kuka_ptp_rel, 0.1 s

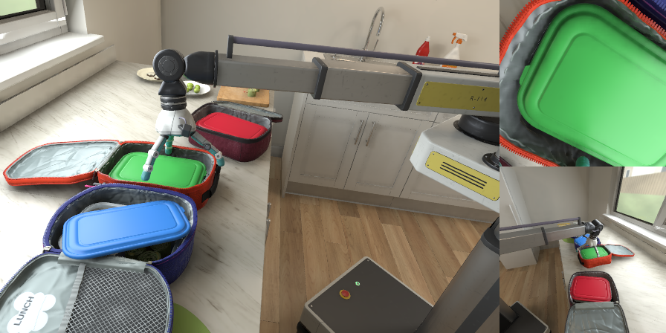R joints -55 204 214 13 -96 9, 482 714 84, -24 4 -97, 67 73 -14, 142, tips 0 -105 130, 91 53 132, -92 53 131. Torso joints 743. Camera -129 1070 554, 60 -59 -54, -64 -76 12

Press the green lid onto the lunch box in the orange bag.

SET_torso({t1 1.8})
